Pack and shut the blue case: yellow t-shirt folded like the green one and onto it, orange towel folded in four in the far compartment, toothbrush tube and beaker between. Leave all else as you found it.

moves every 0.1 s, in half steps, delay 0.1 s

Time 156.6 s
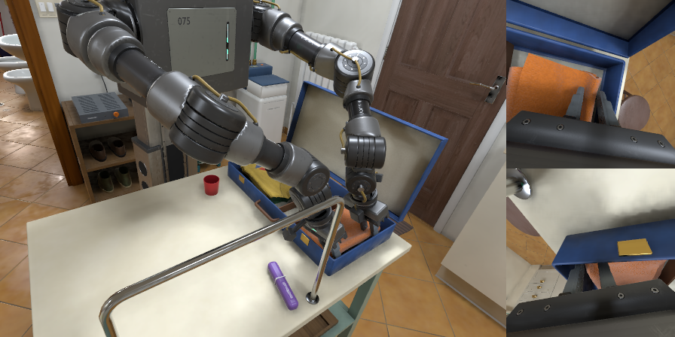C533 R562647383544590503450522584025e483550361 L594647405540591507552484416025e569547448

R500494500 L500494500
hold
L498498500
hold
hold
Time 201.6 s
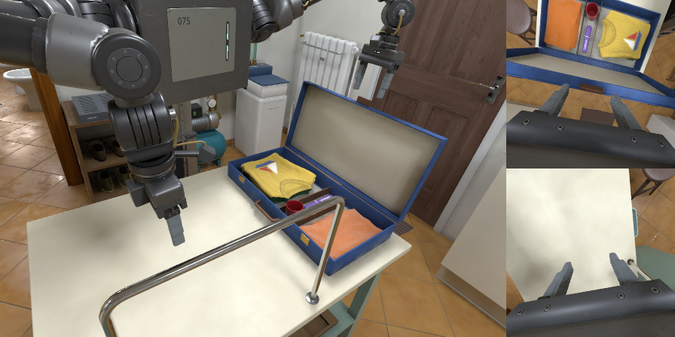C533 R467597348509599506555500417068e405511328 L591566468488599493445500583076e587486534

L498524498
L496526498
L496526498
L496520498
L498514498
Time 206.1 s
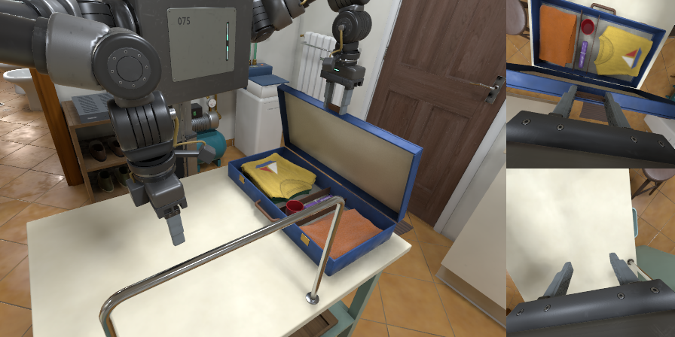C533 R467597348509599506555500417068e405511328 L561574449504600503445500583050e582477496

L464516475504500496500
L464516475
L466518477502502498500
L466520477504502496500
L466522477504500494500
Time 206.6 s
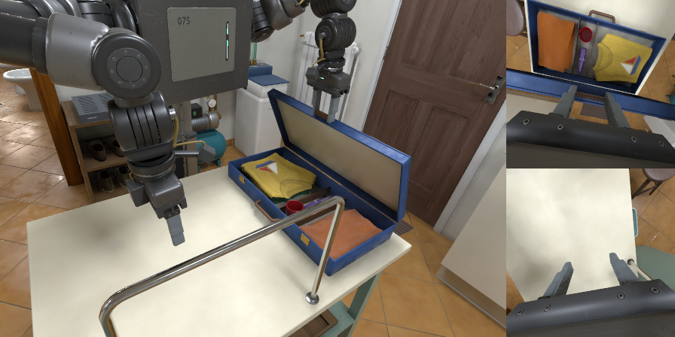C533 R467597349509599506555500417068e405511328 L552579443508599506445500583050e578477481

L466522477504500494500
L468524478504500496500
L468524478502500496500
L470526478502500496500e468510444
L468528478504500496500
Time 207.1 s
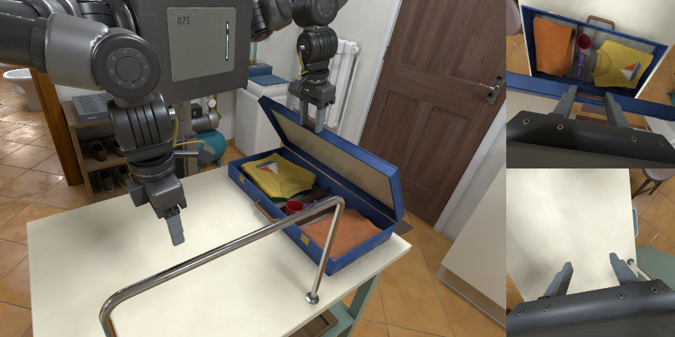C533 R467597349509599506555500417068e405511328 L544585437514599509445500583050e570480466

L470528480504500496500
L470530480504500496500
L473532482502500498500
L475530482504500496500
L479526486
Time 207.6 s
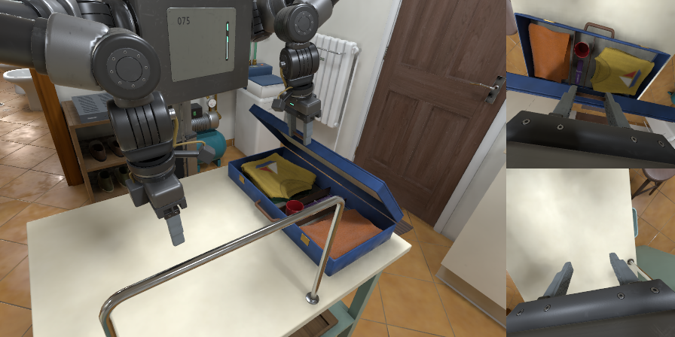C533 R467597348509599506555500417068e405511328 L537592433519597513445500583050e562485452

L485522489502500500500
L492512495
hold
hold
L496506498500500500500
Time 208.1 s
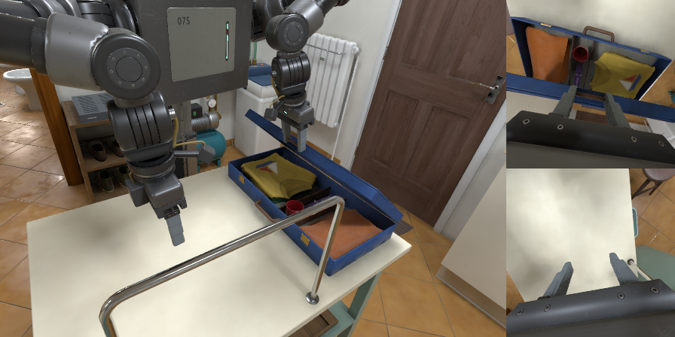C533 R467597348509599506555500417068e405511328 L535594431520597513445500583050e559487448

L492514495
L485524489502500498500
L481530487504500496500
L479534488504500496500
L481536487504500498500
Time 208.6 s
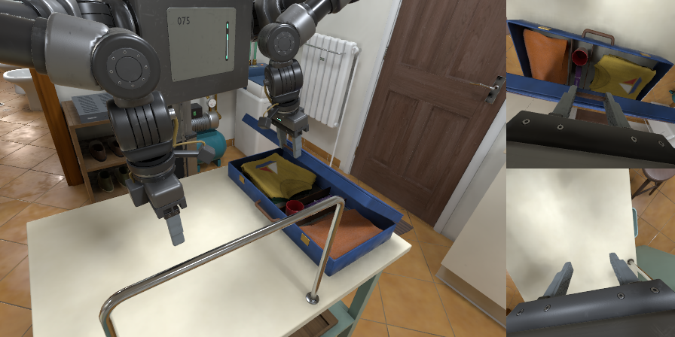C533 R467597348509599506555500417068e405511328 L531600429524596516445500583050e553492441

L481536487502500498500
L483538489504500496500
L483540489
L483540489502500496500
L485538491502500496500
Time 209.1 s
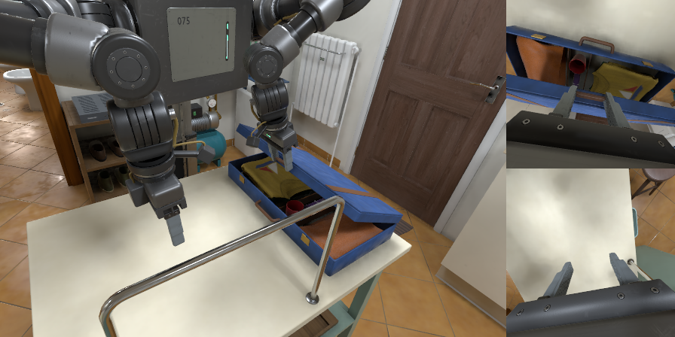C533 R467597348509599506555500417068e405511328 L526609426528594518445500583050e546501433

L485538491504500496500
L487538493502500496500
L487540493504500496500e486556481
L489540493
L490542495504500496500
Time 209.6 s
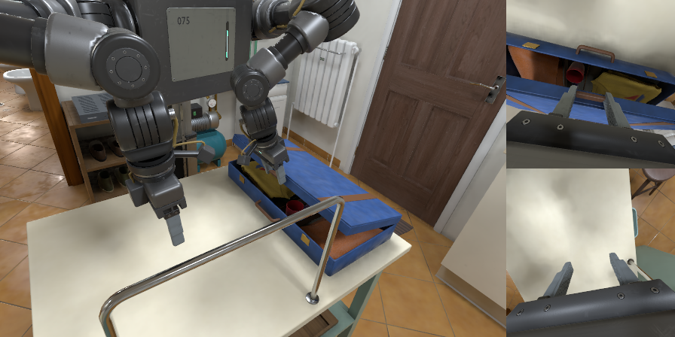C533 R467597348509599506555500417068e405511328 L523619423532592521445500583050e540513428

L492542495502500496500
L492542497504500496500
L494540496502500496500
L494540496502500496500e487548491
L496534498502500498500e498550496
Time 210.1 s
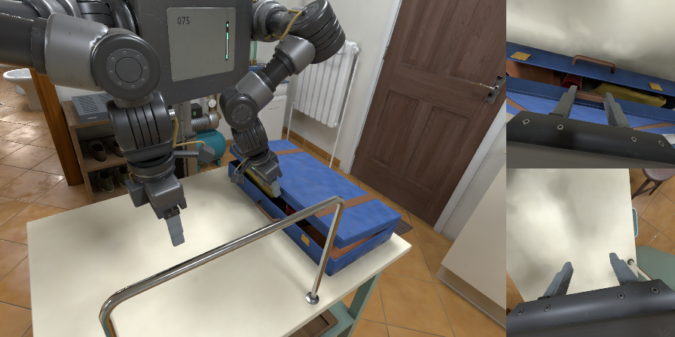C533 R467597348509599506555500417068e405511328 L521629422536590524445500583050e534523424

L496526498502500498500e500546498
L498514500e500524500
Le504512502
hold
hold
